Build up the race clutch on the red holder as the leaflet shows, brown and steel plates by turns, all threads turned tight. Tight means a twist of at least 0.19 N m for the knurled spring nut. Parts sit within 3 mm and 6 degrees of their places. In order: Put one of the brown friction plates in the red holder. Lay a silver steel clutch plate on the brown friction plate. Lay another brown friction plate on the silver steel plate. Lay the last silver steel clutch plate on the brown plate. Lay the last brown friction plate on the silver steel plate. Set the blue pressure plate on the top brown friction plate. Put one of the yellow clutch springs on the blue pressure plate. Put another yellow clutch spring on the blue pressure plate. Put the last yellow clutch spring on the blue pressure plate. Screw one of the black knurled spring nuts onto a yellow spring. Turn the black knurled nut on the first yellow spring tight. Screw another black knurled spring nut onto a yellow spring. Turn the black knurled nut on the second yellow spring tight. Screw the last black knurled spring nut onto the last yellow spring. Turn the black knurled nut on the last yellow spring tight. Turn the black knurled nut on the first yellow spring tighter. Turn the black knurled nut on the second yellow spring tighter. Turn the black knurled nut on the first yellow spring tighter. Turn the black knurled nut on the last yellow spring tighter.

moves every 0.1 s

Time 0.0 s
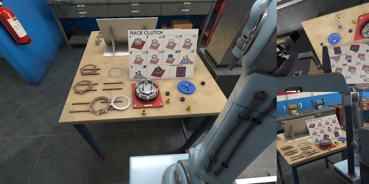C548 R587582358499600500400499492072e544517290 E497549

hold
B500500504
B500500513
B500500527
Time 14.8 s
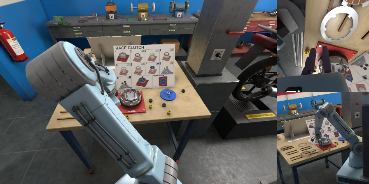C541 R455635372503600501444501583019e457535306 E460542

R480509497499520502500
R487506498500512502500
R494502499500506501500
hold
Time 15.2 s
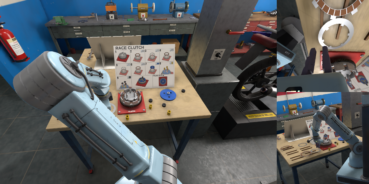C541 R449638370500600500463500593019e451539305 E460542

hold
hold
hold
R498503500499505501500
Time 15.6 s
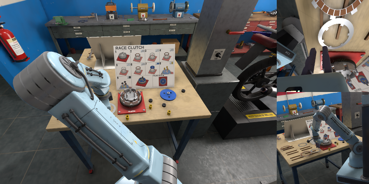C541 R449638370500600499464501593019e451539305 E460542

R496505500498511502500
R495508500497517503500
R494509499496520503500
R494509499496520503500
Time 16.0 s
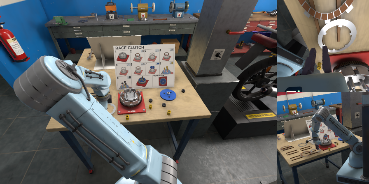C541 R446641370496600495489505599019e448542307 E460542

R494508499496519502500
R495511499496516502500
R496513500497510502500
R499513500499506501500
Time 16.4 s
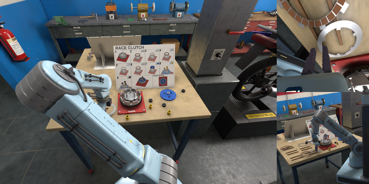C541 R444646370492599491509510599019e444546309 E460542

R500511500500502500500
R500507499
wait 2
R500501500500500500490
hold
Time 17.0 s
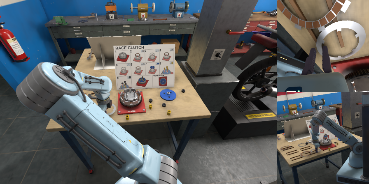C541 R444648370492599491510509599019e443548310 E460542

hold
hold
hold
hold
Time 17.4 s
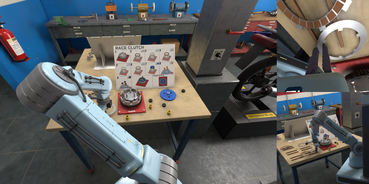C541 R444648370492599491510509599012e443548310 E460542

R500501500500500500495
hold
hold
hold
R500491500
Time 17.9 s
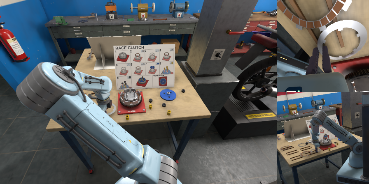C541 R444648370492599491510509599011e443548310 E460542

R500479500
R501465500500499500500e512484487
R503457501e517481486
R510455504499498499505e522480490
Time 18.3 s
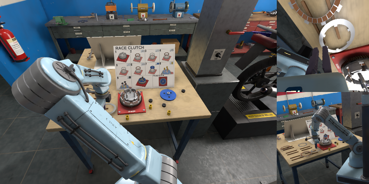C541 R445635370492599491510509599008e448541306 E460542

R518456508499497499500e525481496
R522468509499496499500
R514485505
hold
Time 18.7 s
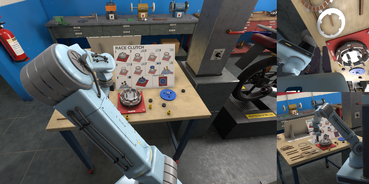C541 R452621373493599490505511599007e457535305 E460542

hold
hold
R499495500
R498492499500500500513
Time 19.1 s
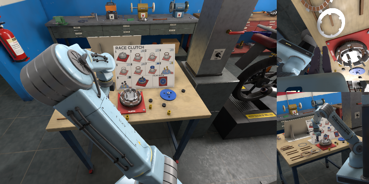C541 R452620373494599490505511599007e457535305 E460542

R496499497
R492512496501501500500
R489525495501502500500
R489532495
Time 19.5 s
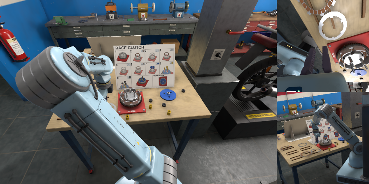C541 R449625371493599491507510599020e454536304 E460542

R491530496501501500500
R493525496501501500500
R495517497
R497511499500501501500
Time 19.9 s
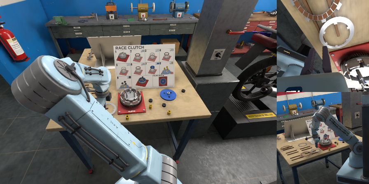C541 R445636370493599492508509599020e448541305 E460542

R498505499
hold
R500500500
hold
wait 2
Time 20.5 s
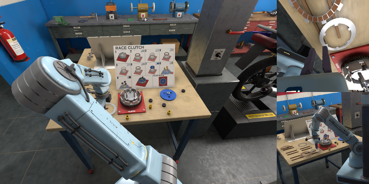C541 R445637369492599492509509599020e448542306 E460542

R500508500
R500517500
R499522500
R500521501
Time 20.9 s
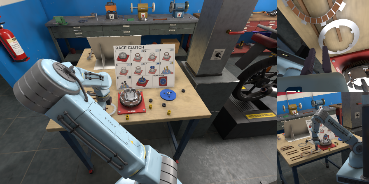C541 R445643370492599492509509599020e445545308 E460542

R500516500
R500510500
R500505500
hold
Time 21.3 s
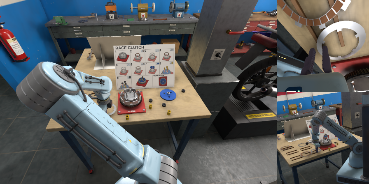C541 R445648370492599492509509599020e443547310 E460542

hold
R500501500500500500488
hold
hold
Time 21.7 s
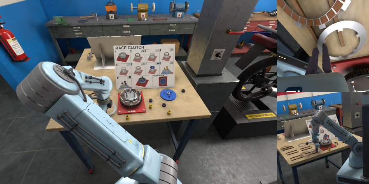C541 R445648370492599492509509599012e443547310 E460542

R500501500500500500495
hold
hold
R500490500
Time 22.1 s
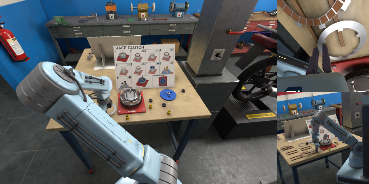C541 R445648369493599492509509599011e443547310 E460542

R500477500
R501462501
R501453503500499500500
R505451506e520481488
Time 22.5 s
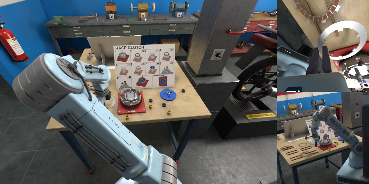C541 R445630370492599492508509599011e450540305 E460542

R509456511500498499500
R516469519499497499500
R524483525498495498500
R534493527498494497500
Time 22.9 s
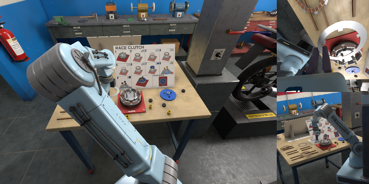C541 R453619379495599489502511599011e457536308 E460542

R542498524498493497500
R548499517498492498500
R547498510498493498500
R541498503498494498500
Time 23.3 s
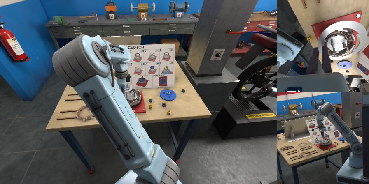C541 R473618386499599486492514599011e463535319 E460542

R533499500498496498500
R523499499499497498500
R514499499499498499500
R506500499
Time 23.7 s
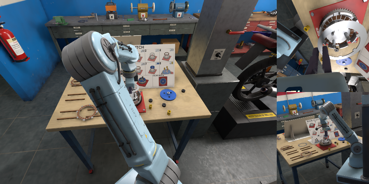C541 R482618386502599484488516598011e468534321 E460542

hold
hold
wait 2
R500509500
R500518500499499500500
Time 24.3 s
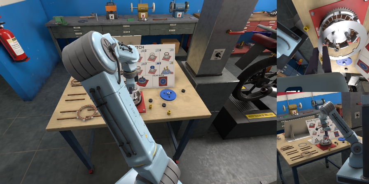C541 R482619386502599484488516598011e467534322 E460542

R500523500
R500524500
R500521500
R500515500
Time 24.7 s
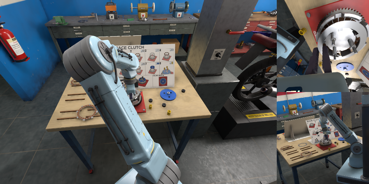C541 R482629386502599483487517598011e464538326 E460542

R500511500
R500508500
R500504500
hold
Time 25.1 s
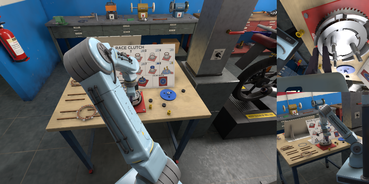C541 R482633386502599483487517598011e463540328 E460542

hold
R500500501500500500510
R500500501500500500508
hold
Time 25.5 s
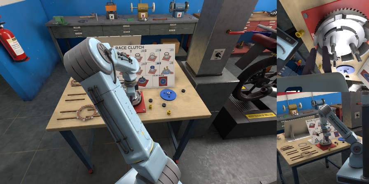C541 R482633386502599483487517598019e463540328 E460542

hold
hold
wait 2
R495491499500501500500e497498493
R487484496501502500500
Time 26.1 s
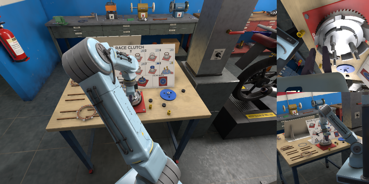C541 R481630386502599483488517598019e463539327 E460542

R471487490502503500500
R457495486503505500500
R449503484504506499500
R450507484504506499500
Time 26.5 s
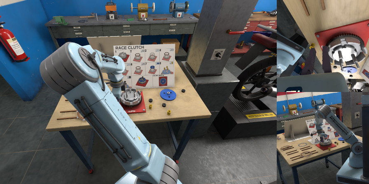C541 R462629379501599488496512599019e457538316 E460542

R449509484504506500500
R449509484504506500500
R450509483504505500500
R450509484504505501500
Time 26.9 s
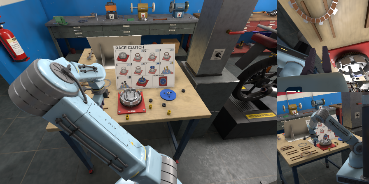C541 R440633371501600494504506600019e446542305 E460542

R449509484503506501500e475517475
R453509485503506500500
R458508486503504500500
R466506489503503501500
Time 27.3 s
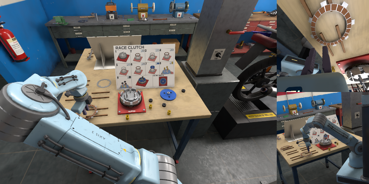C541 R421636365501600499512501599019e437550295 E460542

R477504493502503501500
R486502495
R493501498
hold
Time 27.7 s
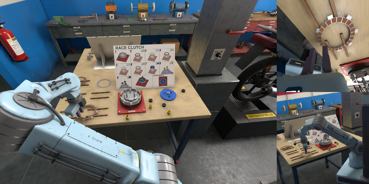C541 R416637363500600500514500599019e434553291 E460542

hold
hold
hold
R499504500500504500500
R497509500500509500500
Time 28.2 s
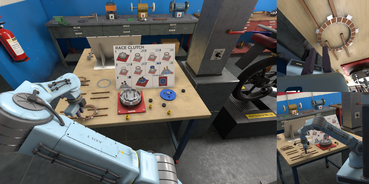C541 R415639363500600500518500598019e433553291 E460542

R495513500500512500500
R495514501500513501500
R496515501500511501500
R498516500500508500500
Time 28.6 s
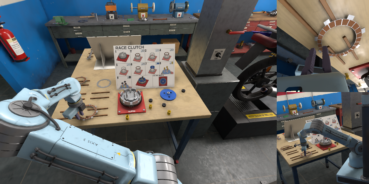C541 R413645363499600500535500594019e429559291 E460542

R499514500500504500500
R500509500
R500504500
hold
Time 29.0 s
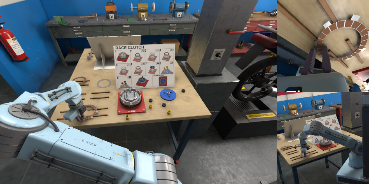C541 R413648363499600500537500593019e427562292 E460542

hold
R500500500500500500489
hold
hold
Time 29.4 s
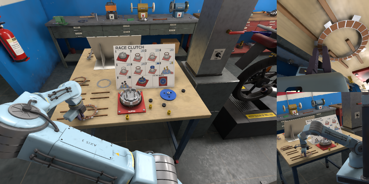C541 R413648363499600500537500593011e427562292 E460542

hold
R500500500500500500496
R500500500500500500496
R500500500500500500504
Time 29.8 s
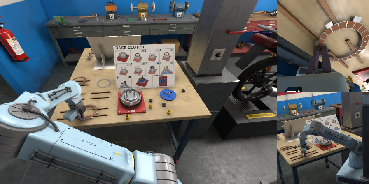C541 R413648363499600500537500593011e427562292 E460542

hold
hold
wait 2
R502488501
R505475503499500500500
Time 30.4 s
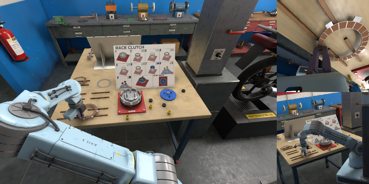C541 R414645363499600500537501593011e428561291 E460542

R514466510
R523464518498499500500
R532469523497498501500
R539477526497498501500
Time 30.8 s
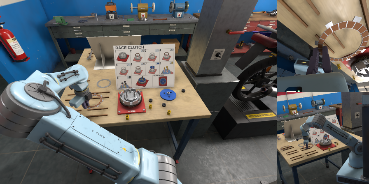C541 R425631372498600496535504594011e436551298 E460542

R543481526497498501500
R545482524497498501500
R545482519496498501500
R547482516496498500500
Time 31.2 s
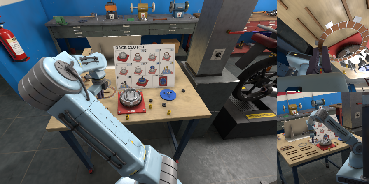C541 R444623382497600491532510594011e447544309 E460542

R548482512497498500500e523487517
R549483508497498501500e524486514
R551484505497498501500
R549485502497498501500
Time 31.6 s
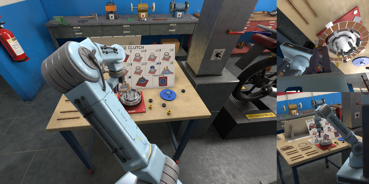C541 R466616385496599486528514595011e458538316 E460542

R542492500497498501500
R533501500
R520507500499499500500
R509509500
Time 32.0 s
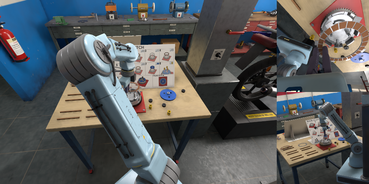C541 R478617386495599484526517595011e465535320 E460542

hold
hold
hold
hold
hold
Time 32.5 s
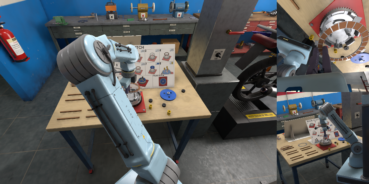C541 R478618386495599484526517595011e464536321 E460542

R499510500499499500500
R498519500499497501500
R498524500
R500524499
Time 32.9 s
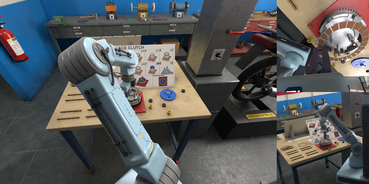C541 R477626386495598483524518595011e462538324 E460542

R500521500
R500516500
R500511500
R500508500
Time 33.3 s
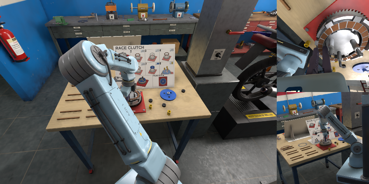C541 R478632386495598483524518595011e460541327 E460542

R500505500
hold
hold
hold
R501500501500500500510
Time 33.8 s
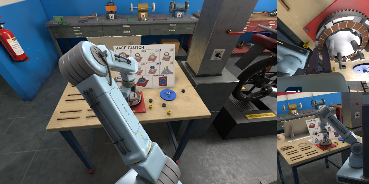C541 R478633386495598483524518595011e460542328 E460542

R501500501500500500508
R500500501
hold
hold
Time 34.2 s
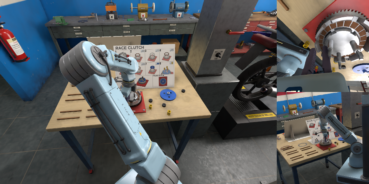C541 R478633386495598483524518595019e460542328 E460542

hold
hold
R498490500
R494481500501499500500
R484483501503498499500
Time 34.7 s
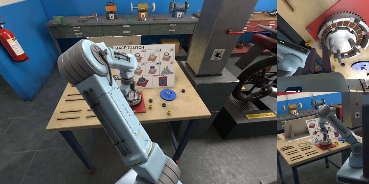C541 R476628386495599484523517596019e461540326 E460542

R474493504504497499500
R463501514505497499500
R459505525505497499500
R458506533504497498500
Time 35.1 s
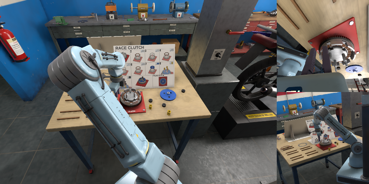C541 R460628393498600490519510598019e454543324 E460542

R461505538504498499500
R464504540504499500500e484529522
R465503542503499500500e487532525
R466503543503498499500
